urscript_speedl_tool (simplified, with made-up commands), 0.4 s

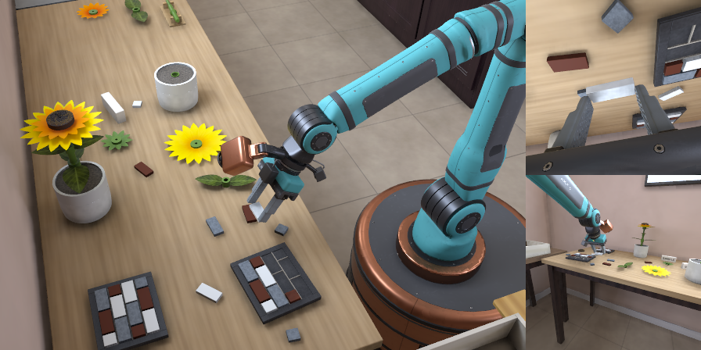R -12 937 871, -51 83 -22, 42 1 -91, 52. Camera 1017, 0 69 72, 100 0 0

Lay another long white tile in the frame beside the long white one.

speedl(in_tool([-0.006, 0.172, 0.046, -0.03, -0.01, -0.03]), a=5)
rq_move(139)
